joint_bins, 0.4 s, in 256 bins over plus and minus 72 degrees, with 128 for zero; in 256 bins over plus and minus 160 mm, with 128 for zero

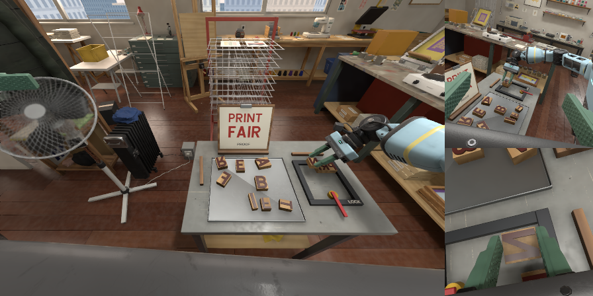R joints 95 52 -100 59 -46 74 -96, 542 -355 77, -3 63 -78, 100 4 0, 41. L joints 37 46 41 132 -54 83 -7, 275 291 456, 36 -93 -7, -93 -36 -1, 110. Torso joints 496. Base. Camera 123 4 543, 71 4 -71, 6 -100 0

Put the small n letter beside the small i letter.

124 124 129 117 129 131 121 75 128 128 128 128 128 128 128 255 128 128 128 128
